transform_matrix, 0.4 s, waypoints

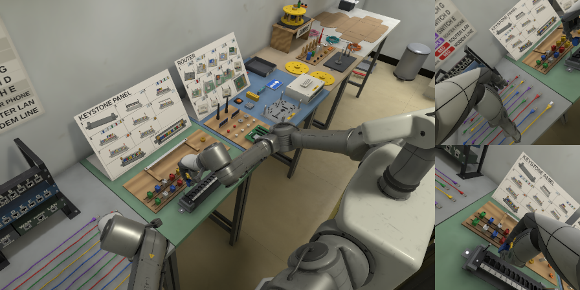R 615 70 106, 1 -1 -100, 100 1 1, 6, tips 16 35 134, 17 65 135, 7 48 68, -11 46 60. L 562 398 191, -1 0 -100, -98 20 0, 104, tips 9 10 133, 25 -112 135, 6 -113 135, -11 -113 131. Base. Camera 122 562 995, 43 -57 -71, -77 -64 5
right matrix: -0.005 1.000 0.006 0.615 1.000 0.005 -0.006 0.070 -0.006 0.006 -1.000 0.106; gripper: 0.006; thumb: 0.016 0.035 0.134; index: 0.017 0.065 0.135; middle: 0.007 0.048 0.068; ring: -0.011 0.046 0.060
left matrix: -0.205 -0.979 -0.006 0.562 -0.979 0.205 -0.003 0.398 0.004 0.005 -1.000 0.191; gripper: 0.104; thumb: 0.009 0.010 0.133; index: 0.025 -0.112 0.135; middle: 0.006 -0.113 0.135; ring: -0.011 -0.113 0.131
base: 0.000 0.000 0.000

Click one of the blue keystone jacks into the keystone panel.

right matrix: -0.006 1.000 0.001 0.595 1.000 0.006 0.002 0.082 0.002 0.001 -1.000 0.093; gripper: 0.000; thumb: 0.020 0.066 0.120; index: 0.023 0.033 0.120; middle: 0.007 0.048 0.067; ring: -0.011 0.045 0.061
left matrix: -0.205 -0.979 0.004 0.562 -0.979 0.205 -0.002 0.398 0.001 -0.004 -1.000 0.191
base: -0.001 0.000 -0.001
